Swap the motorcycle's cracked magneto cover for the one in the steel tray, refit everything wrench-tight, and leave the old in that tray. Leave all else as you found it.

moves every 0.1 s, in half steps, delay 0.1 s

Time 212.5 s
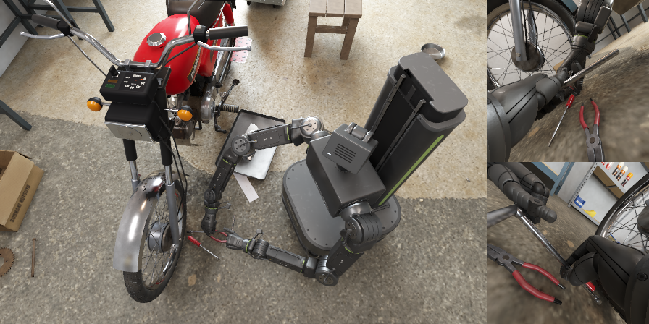C562 R435874348503595469465472411000t511534602i515538603m506537560r492534554l482533549e480793425 L455871341451582530582555484000t546416566i519461547m504462544r490464539l476463541e563836296

Rt511535473i509468468m500500497r500500498
Rt509528479i504482485m500500498r500500498l501500498 Lt502501500
Ri504482486m500500498r500500498l500500498 Lt504502501
Rt510527480i505480483r500500498l500500498 Lt507503501
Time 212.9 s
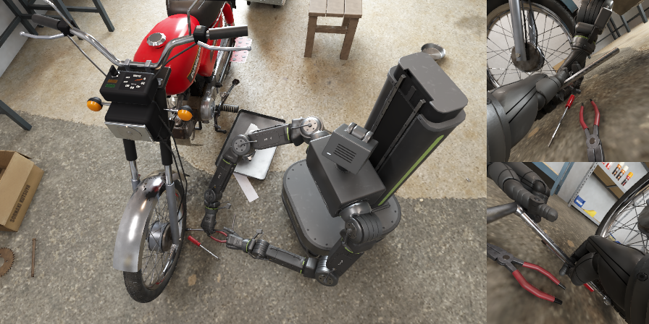C562 R435874348502595469465472411000t509543597i517528597m505538555r492533551l483533547e480793425 L455871341451582530582555484000t546416565i519461547m504462544r490464539l476463541e563836296

Rt510525481i506478479m500499499r500500498l500500498 Lt507503501
Rt509523483m500499499r500500498
Rt508522485r500501498
Rt508521486i504482483l500501499
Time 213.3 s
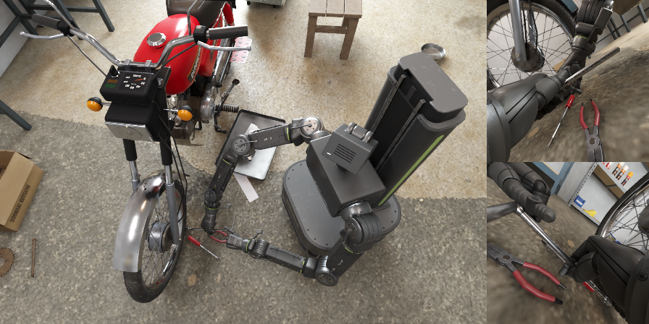C562 R436874348502595469465472411000t510547594i518525595m505539552r492533549l482533544e480793425 L455871341451582530582555484000t552418566i519461547m504462544r490464539l476463541e563836296

Ri504484486
hold
R502492501499500502500t508522484i504484485r499501499l500501499 L503498497
R511482499498500506500 L514492493500498506500
R527470497497500513500 L528482490504498511500
R543454490496502520500 L546470484508500518500
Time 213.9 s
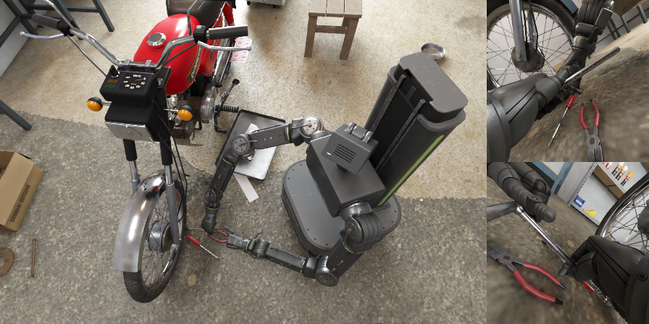C562 R436874348502595469465472411000t510547595i517525596m505539551r492535548l482534543e480793426 L455871341451582530582555484000t553419566i519461547m504462544r490464539l476463541e563836296

R556442482495506524500 L556462475514502520500t501501501
R561434473495512524500 L561458463524508518500
R562434466493518523500t509522483i504485486r500501500 L559458454533512513500
R556436461493522520500 L552460450542516507500
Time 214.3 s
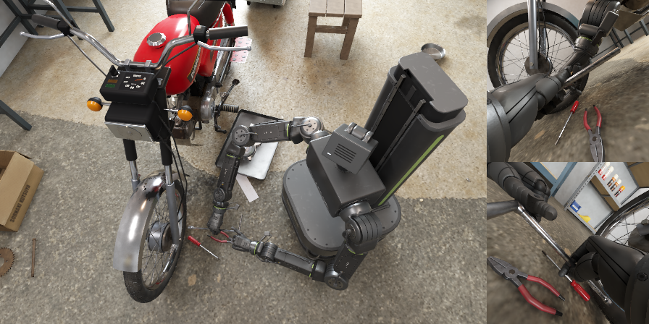C562 R444866345489594467465465413000t510547595i518525596m505539551r491535547l482535543e481792437 L463865338443574536576564487000t554419567i519461547m504462544r490464539l476463541e573836291

R548442460493522517500 L546464447543516503500
R541446459493524517500 L540466448544518499500e500436409
R538448459493524517500i503486487e512532489 L538468448545518497500e495436421
R537450461493524517500 L535468448545520494500e490436430
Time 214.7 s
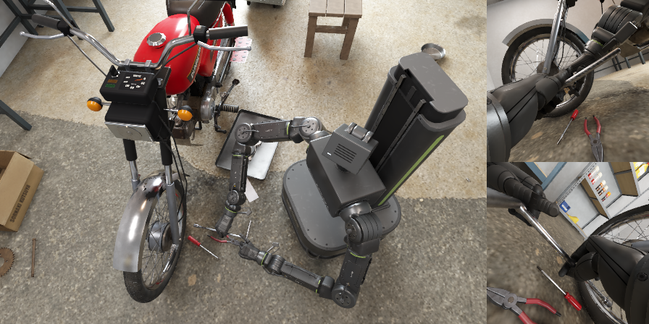C562 R451857339476591467459460418000t510547594i518525596m505539551r491536547l482535543e485798440 L470859332445563554572569494000t554419567i519461547m504462544r490464539l476463541e576827274

R537450461493524517500 L533468447545520494500
R537450461494524516500 L532466448545520491500t498499500
R534450461495524517500t509522483i503487488 L531466450543520490500t497498499
R533450462495522517500 L532466451543520487500t496498499
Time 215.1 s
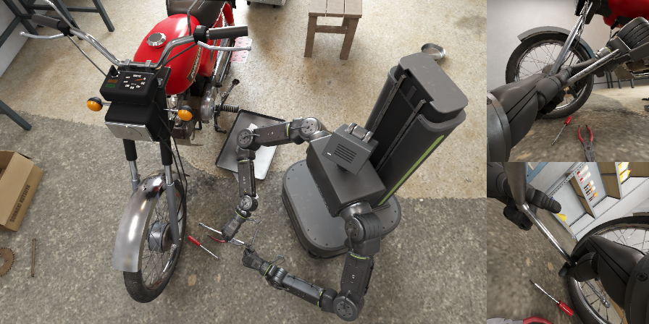C562 R457850332463587469452453426000t510548594i518525595m505539552r491536547l482535543e486803436 L476853325453548574574567503000t554420567i519461547m504462544r490464539l476463541e574817264

R533450462495522517500 L531466453543522487500
R533450465495522517500 L530464454543522484500t497499500
R532450467497522519500i503487490e505514440 L527464457540520485500t496499499
R527456473497518516500 L524468463534516485500
